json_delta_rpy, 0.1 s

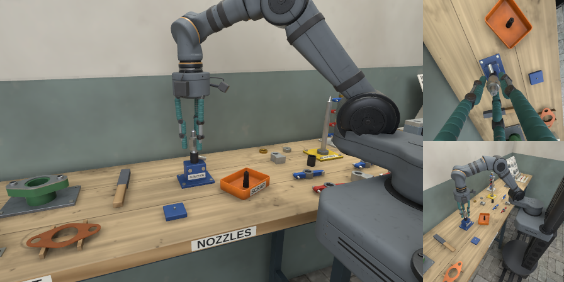R 500 306 120, 0 0 -100, -93 -38 0, 36. Base. Camera -161 481 354, 90 -31 -32, -33 -94 -2

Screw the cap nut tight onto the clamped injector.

{"arm": {"rotation": {"roll": 0.0, "pitch": 0.0, "yaw": 11.9}}}
